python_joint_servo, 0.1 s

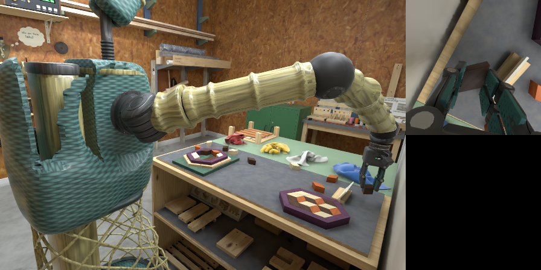R joints 126 55 20 67 -54 -66 -27, 773 -742 102, -1 0 -100, -31 95 0, 34. Torso joints 595. Base. Camera -304 -841 508, 69 68 -27, 71 -70 4
arm.servo_j([2.199, 0.965, 0.351, 1.169, -0.936, -1.147, -0.474])
arm.gripper.move(0.034)
torso.move(0.595)
base.move(0.000, 0.000, 0.000)

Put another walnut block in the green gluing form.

arm.servo_j([2.197, 0.964, 0.352, 1.169, -0.934, -1.147, -0.474])
arm.gripper.move(0.028)
